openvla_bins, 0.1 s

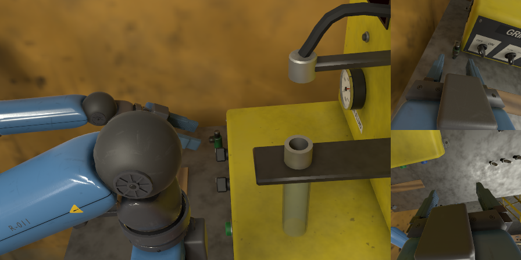R -23 190 518, 11 76 64, -2 65 -76, 94. L -6 11 1023, 91 26 32, 9 63 -77, 55. Camera 738, -12 -76 -64

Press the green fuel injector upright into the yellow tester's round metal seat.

128 128 128 128 128 128 255 133 129 129 128 128 128 150
